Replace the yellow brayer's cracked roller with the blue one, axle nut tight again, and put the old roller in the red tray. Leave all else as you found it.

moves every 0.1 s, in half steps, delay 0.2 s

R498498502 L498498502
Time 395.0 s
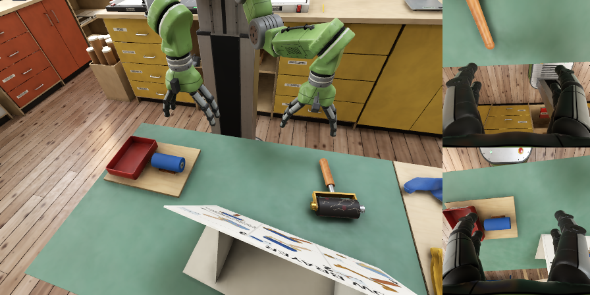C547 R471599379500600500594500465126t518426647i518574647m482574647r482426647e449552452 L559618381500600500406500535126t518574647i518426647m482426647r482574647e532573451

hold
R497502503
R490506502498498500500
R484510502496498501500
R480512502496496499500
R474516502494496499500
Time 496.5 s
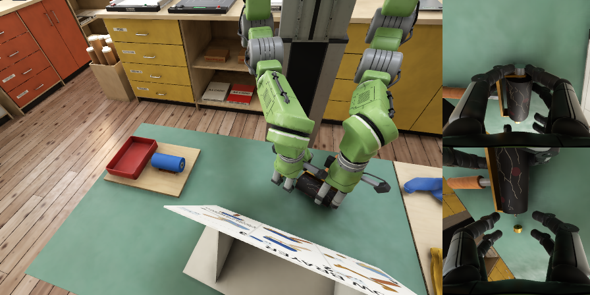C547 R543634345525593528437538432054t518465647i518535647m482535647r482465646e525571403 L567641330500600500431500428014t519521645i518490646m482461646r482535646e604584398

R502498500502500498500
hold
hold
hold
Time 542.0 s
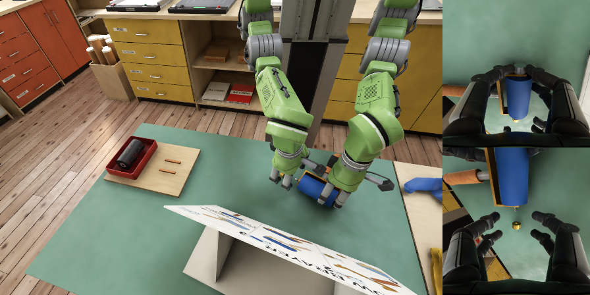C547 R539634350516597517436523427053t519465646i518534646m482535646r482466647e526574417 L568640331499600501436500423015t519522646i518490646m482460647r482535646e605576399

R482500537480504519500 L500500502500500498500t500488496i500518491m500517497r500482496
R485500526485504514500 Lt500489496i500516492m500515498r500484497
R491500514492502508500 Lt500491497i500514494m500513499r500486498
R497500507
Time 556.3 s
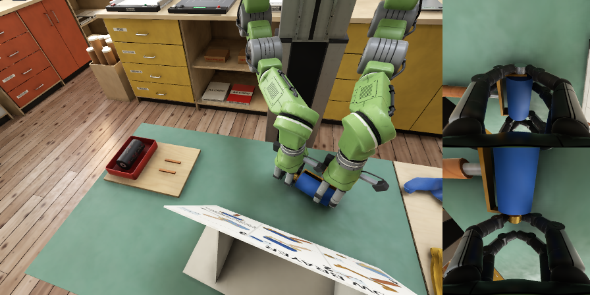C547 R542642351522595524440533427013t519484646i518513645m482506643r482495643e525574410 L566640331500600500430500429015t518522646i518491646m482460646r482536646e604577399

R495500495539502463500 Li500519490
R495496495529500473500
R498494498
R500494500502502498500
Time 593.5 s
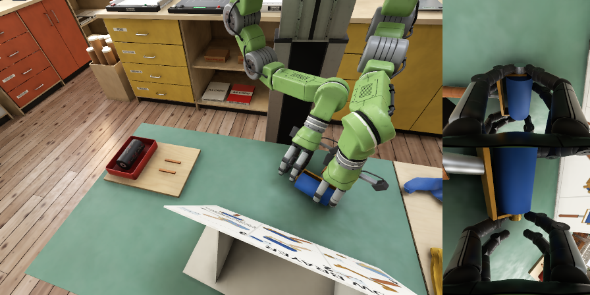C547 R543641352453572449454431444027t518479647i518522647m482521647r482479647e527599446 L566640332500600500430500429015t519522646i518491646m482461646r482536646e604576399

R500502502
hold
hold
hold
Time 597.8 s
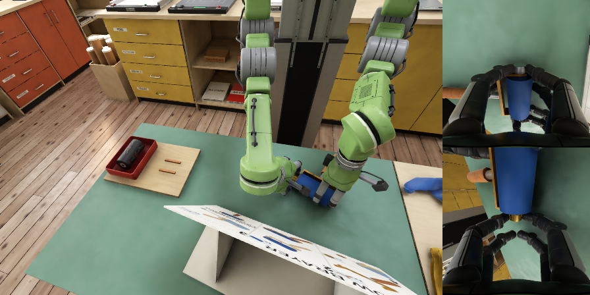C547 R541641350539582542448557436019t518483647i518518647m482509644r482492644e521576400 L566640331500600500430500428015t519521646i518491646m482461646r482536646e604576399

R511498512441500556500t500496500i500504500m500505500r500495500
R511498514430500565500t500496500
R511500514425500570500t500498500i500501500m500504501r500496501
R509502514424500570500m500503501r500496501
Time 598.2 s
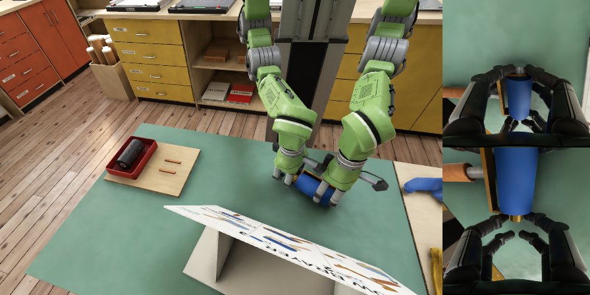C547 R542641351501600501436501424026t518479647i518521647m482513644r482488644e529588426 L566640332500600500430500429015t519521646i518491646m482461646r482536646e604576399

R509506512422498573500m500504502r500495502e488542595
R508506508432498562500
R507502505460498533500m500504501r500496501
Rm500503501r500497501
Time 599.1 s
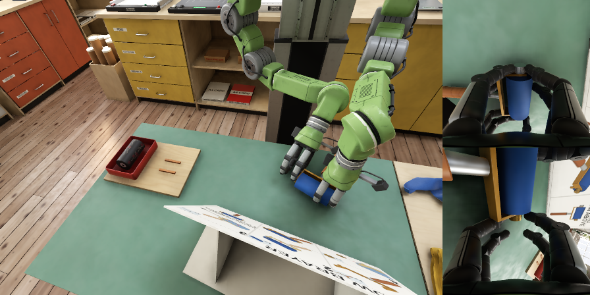C547 R543641352452570447456429446027t518479647i518521647m482520647r482480646e527599447 L566640332500600500430500429015t519521646i518491646m482461646r482536646e604576399

hold
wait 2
Rt500505500i500496500m500496500r500504500 Lt499488496i501520490m501519497r501479496
Rt500506500i500495500m500495500r500505500
Rt500506500i500495500
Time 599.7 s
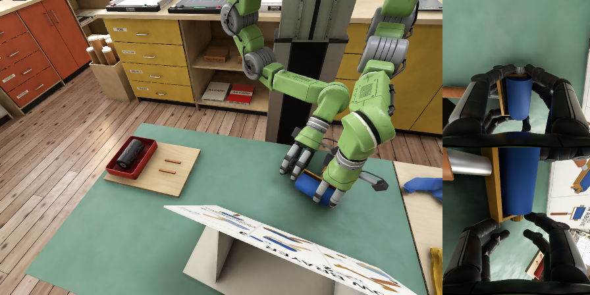C547 R543641352451570448457428446025t518479647i518521647m482520647r482480647e527599447 L566640332500600500430500429015t519521646i518491646m482461646r482536646e604576399

Rt500504500i500495500m500495500r500505500
R500498502502500498500t500504498i500495498m500496498r500504498
R498498500507500494500t500507497i500490496m500492497r500508497
R495498497532500470500t500507496i500489495m500492496r500508496
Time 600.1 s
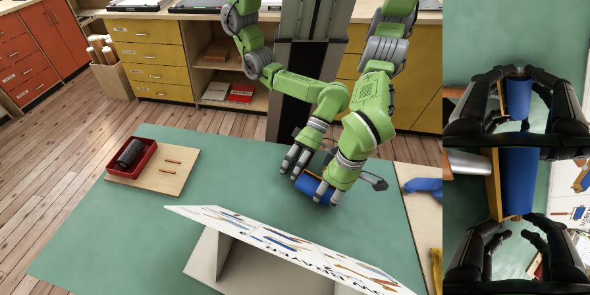C547 R543641352451570448456429445018t518484647i518518647m482514646r482486646e527599447 L566640332500600500430500429015t518521646i518491646m482461646r482536646e604576399

R492494494561500443500t500506497i500492497m500496498r500504498
R492494492577500432500t500506498i500489497m500497499r500503499
R492496490578500427500t500508498i500487496m500497499r500503499
R489498488575500430500t500509497i500485495m500495498r500505498
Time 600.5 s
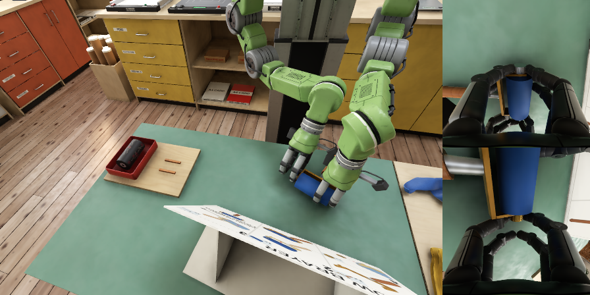C547 R542642352480596480439472426016t518485646i518517646m482508643r482492643e529592436 L566640332500600500430500429015t518522646i518491646m482461646r482536646e604576399

R489500488572500435500t500511496i500483494m500493497r500507497e471436361
R492500492565500440500t500513494i500482493m500491496r500509496e466440366
R492502494554500449500t500514494e463454381
R493504495548502457500i500484494m500493497r500507497
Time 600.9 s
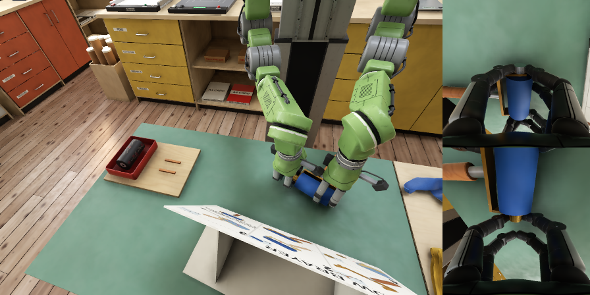C547 R542642351528591531442541430015t518484647i518515646m482506643r482494643e524579409 L566640332500600500430500429015t518522646i518491646m482461646r482536646e604575399

R495500497537502465500t500510496i500488496m500497499r500503499
R498498498520500481500t500512495i500487495m500495498r500505498
Rt500514494i500484493m500493496r500507496e493508489
Rt500510496i500489496m500497499r500503499
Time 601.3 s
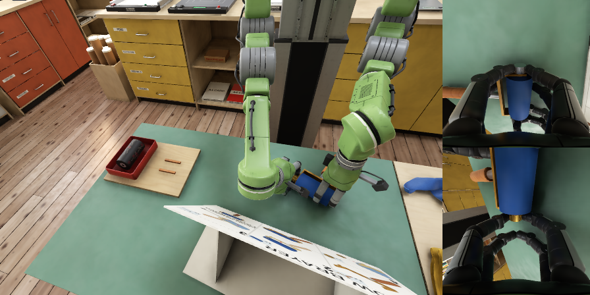C547 R541642350549569553457572446016t518484647i518515646m482506643r482494643e518572390 L566640331500600500430500428015t518522646i518491646m482461646r482536646e604576399

Rt500506498i500494498m500502501r500498501
hold
Ri500493497
hold
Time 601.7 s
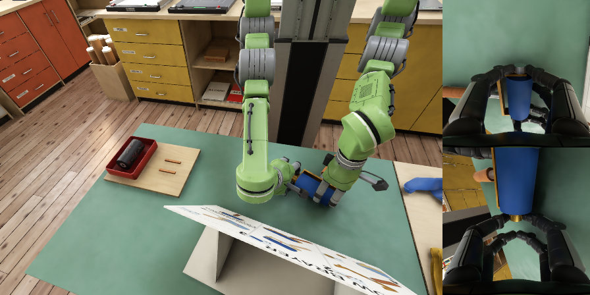C547 R541642350549570553457572445017t518484647i518516647m482508644r482492644e518573390 L566640332500600500430500428015t518522646i518491646m482461646r482536646e604576399

Rt500506498i500494498
Rt500502499i500497499
R500498502498502500500t500499500i500500501
R501496504485500514500i500501500m500501500r500499500e511524541
R503494505468500530500t500498500i500502500m500502500r500498500
R506494509457500538500t500498499i500503499m500503500r500497500
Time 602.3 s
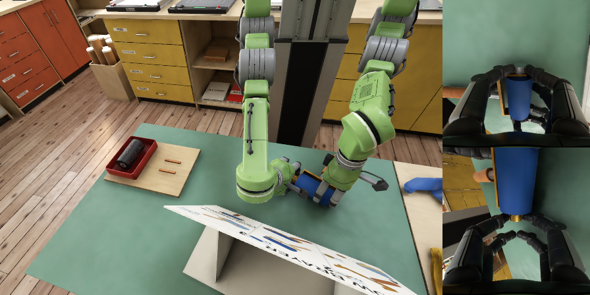C547 R541642350548571551455570444019t518482647i518517647m482508644r482492644e519575394 L566640331500600500430500428015t518522646i518491646m482461646r482536646e604576399

R508494510453500545500t500496500i500505500m500505501r500495501e533544601
R509496512443500556500i500504500m500504500r500496500e536538617
R511498512432500564500t500498500i500502500m500506501r500494501
R511500512427498568500m500507502r500493502
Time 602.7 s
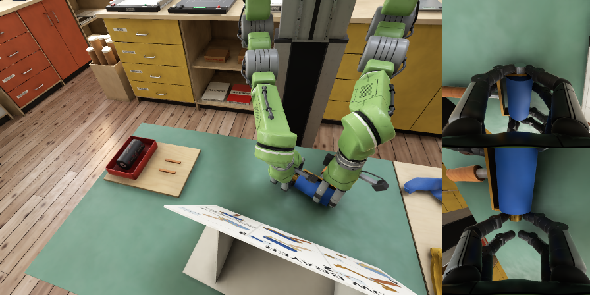C547 R542641351521595523439531427025t518479647i518520646m482511644r482489644e527584418 L566640332500600500430500429015t518522646i518491646m482461646r482536646e604575399

R509502514424498570500t500501500m500507502r500493502
R509504512422500573500
R508506510429500567500m500503501r500497501
R507504505456498541500
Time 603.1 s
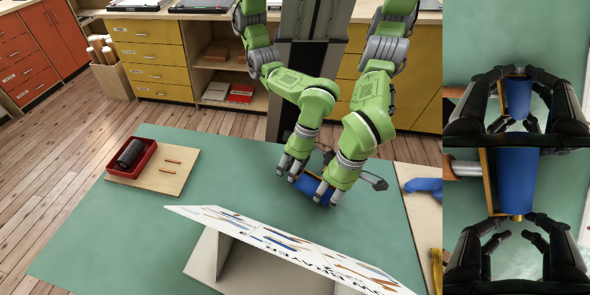C547 R542641352471591470442458430027t518478647i518522646m482519646r482481646e529596443 L566640332500600500430500429015t518522646i518491646m482461646r482536646e604575399

R504504501483498514500
R500504502m500501500r500499500
hold
Rt500504500i500497500m500497500r500503500
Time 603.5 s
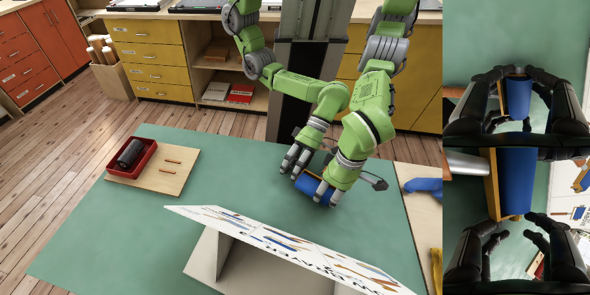C547 R543641352451570447456428446027t518479647i518522646m482521647r482480646e527599447 L566640332500600500430500429015t518522646i518491646m482461646r482536646e604575399

Rt500506500i500495500m500495500r500505500
hold
Rt500504500i500495500m500495500r500505500
Rt500500499i500495500m500496500
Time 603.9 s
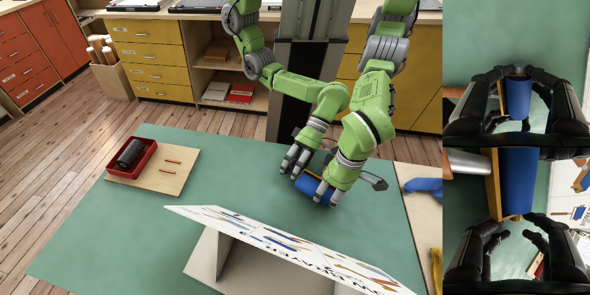C547 R543641352451570447456428446019t518483647i518519647m482517647r482483646e527599447 L566640332500600500430500429015t518522646i518491646m482461646r482536646e604575399

Rt500505498i500494498m500495498r500505498
R498498500508500492500t500510496i500488495m500489495r500511495
R495496497538500467500t500514494i500483492m500485493r500515493
R492494494565500442500t500511496i500486494m500491496r500509496
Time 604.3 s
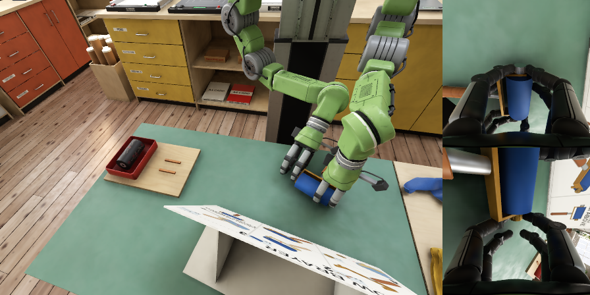C547 R543641352453572449455431444017t518484647i518517647m482511645r482489645e527599446 L566640332500600500430500429015t518522646i518491646m482461646r482536646e604575399

R492494490576500430500t500511496i500484494m500494498r500506498
R491496488578500427500t500512495i500482493m500493497r500507497
R489498488573500432500i500481492m500492496r500508496
R489500488568500436500
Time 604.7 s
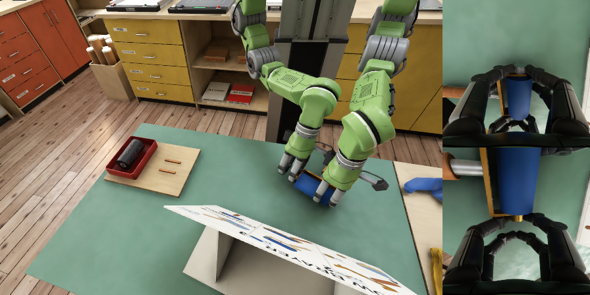C547 R542641351495600495436493423015t518486646i518517646m482506643r482494643e529589429 L566640332500600500430500429015t518522646i518491646m482461646r482536646e604575399

R492500490561500443500t500514494i500482493e465440371
R492502494553500451500e466454383
R495502495550502456500
R495502497539502465500
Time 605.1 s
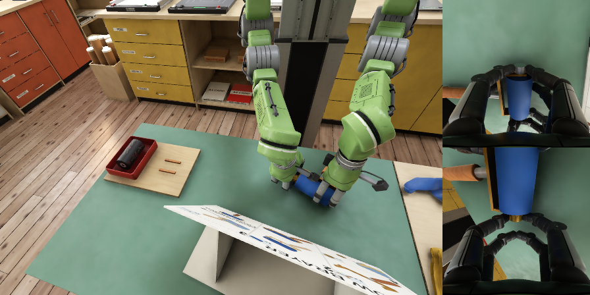C547 R542642351536585539447552434015t518484646i518515645m482506642r482494642e522577403 L566640332500600500430500428015t518522646i518491646m482461646r482536646e604576399

R498498498520502481500
Rt500513495i500486495m500494498r500506498
Rt500515494i500483493m500492496r500508496
R500498502498500500500t500511496i500488496m500497499r500503499
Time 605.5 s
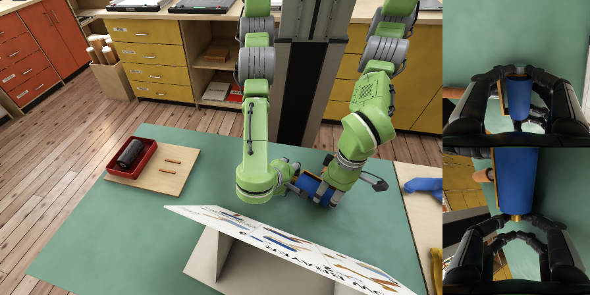C547 R541642350549569553457572446015t518485646i518516646m482506643r482494642e518571390 L566640331500600500430500428015t518522646i518491646m482461646r482536646e604576399

Rt500506498i500493498m500502501r500498501
hold
hold
Ri500493498m500501500r500499500
Rt500505498i500496498
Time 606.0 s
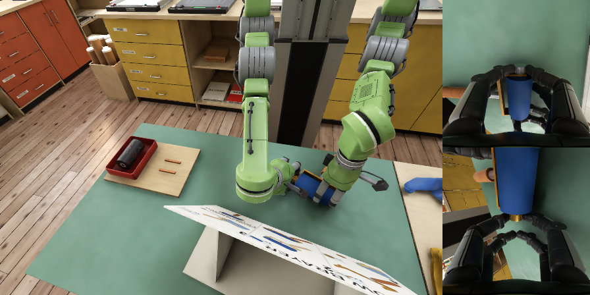C547 R541642350549570552457572445016t518484647i518516646m482508644r482492644e518571390 L566640332500600500430500428015t518522646i518491646m482461646r482536646e604576399

Rt500501500i500499500
R500498502495500505500t500499500i500501500
R503496503478500521500t500499500i500501500m500501500r500499500
R506494507463500535500t500498499i500502500m500502500r500498500
R507492511456500541500t500498499i500503500m500503500r500497500
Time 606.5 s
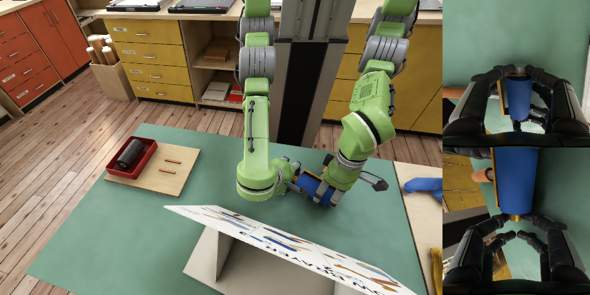C547 R541642350544576547452565441020t518482648i518517646m482508644r482491644e520573395 L566640331500600500430500428015t518522646i518491646m482461646r482536646e604576399

R509494512447500549500t500496499i500505500m500508501r500492501
R511498512437500559500t500497500i500503500m500509502r500491502
R511498512430500565500i500501500m500508502r500492502
R511500512425498570500m500506502r500494502
